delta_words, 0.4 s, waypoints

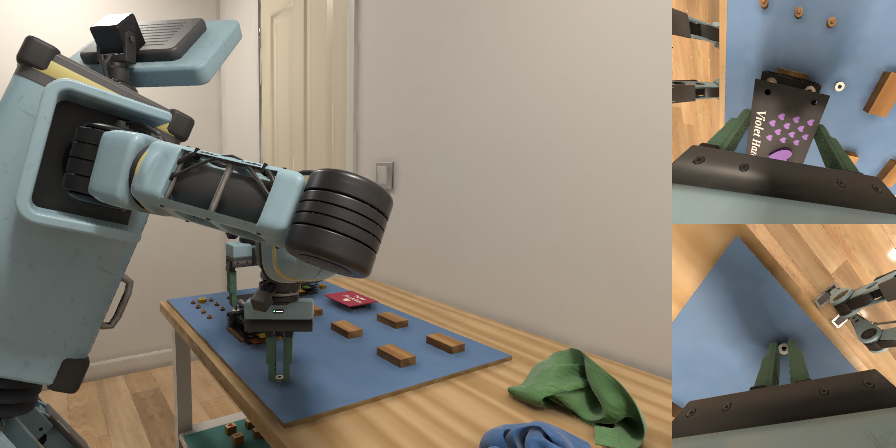R -92 336 761, 0 99 -12, -100 0 -1, 13. L -173 273 1003, 0 100 0, 86 0 52, 87. Base. Camera 358, 0 11 99, 100 -1 0

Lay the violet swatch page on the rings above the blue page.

R close 13 L left 4 down 8 away 5 tipaway 0 close 8
